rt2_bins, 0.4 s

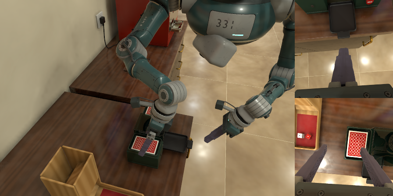R 363 -189 157, 4 -31 -95, -100 -2 -4, 80. L 231 15 79, 0 -50 -87, -100 1 0, 0. Camera 788 -61 733, -73 -21 -66, -27 96 0

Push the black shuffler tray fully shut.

0 128 121 139 125 134 126 0 127 112 95 128 128 128 254
